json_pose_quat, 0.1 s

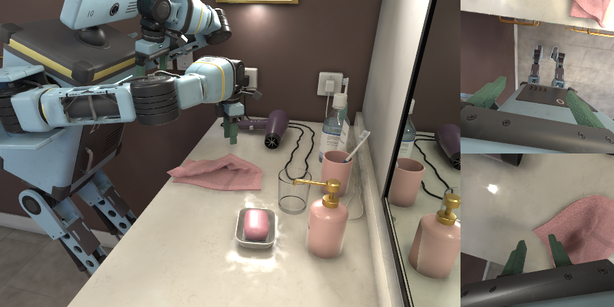R 477 86 68, 0 0 -100, 59 -81 0, 41. L 236 68 245, -18 7 -98, -11 -99 -5, 110. Camera 732 -858 522, -23 86 -46, 97 26 -1
{"right": {"position": [0.477, 0.086, 0.068], "rotation": [0.000, 0.951, 0.310, 0.001], "gripper": 0.041}, "left": {"position": [0.236, 0.068, 0.245], "rotation": [0.028, -0.994, 0.052, 0.094], "gripper": 0.110}}

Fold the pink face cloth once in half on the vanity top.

{"right": {"position": [0.476, 0.086, 0.062], "gripper": 0.038}, "left": {"position": [0.237, 0.068, 0.245]}}
